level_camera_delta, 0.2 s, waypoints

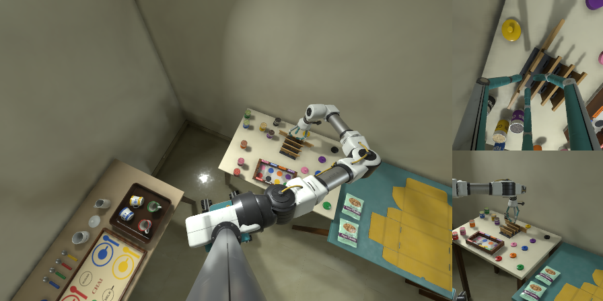R 475 1069 523, -1 100 0, -47 0 -88, 30, tips 0 -21 200, 18 10 200, -19 11 200. Base. Camera 1142, -1 93 36, 100 1 0

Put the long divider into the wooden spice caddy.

R500506499500500499495t500504500i497499500m503499500 B500500500
